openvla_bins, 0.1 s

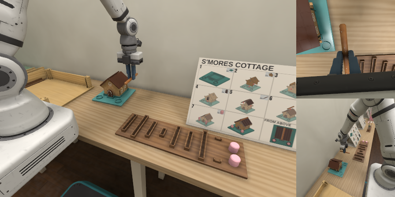R -82 -108 729, 2 86 52, 93 17 -32, 12. Camera 448, -1 -85 -52

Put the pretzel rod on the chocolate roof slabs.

115 119 138 129 127 127 23
